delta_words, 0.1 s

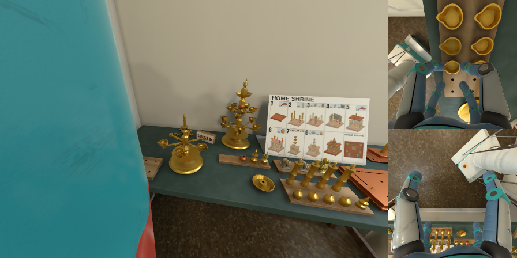R 248 169 -122, 0 100 0, -57 0 82, 126, tips 0 -73 123, 72 0 123, 0 72 123, -72 0 123. L -273 350 398, 0 100 0, -57 0 82, 42, tips 0 28 123, 27 0 123, 0 -28 124, -27 0 123. Base. Head 60 28. Camera 421, 0 47 88, 100 0 0

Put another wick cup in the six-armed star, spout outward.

R right 0 tipaway 0 L right 1 away 1 tipaway 0 open 1t500500500i500500500m500500500r500500500 B500500500
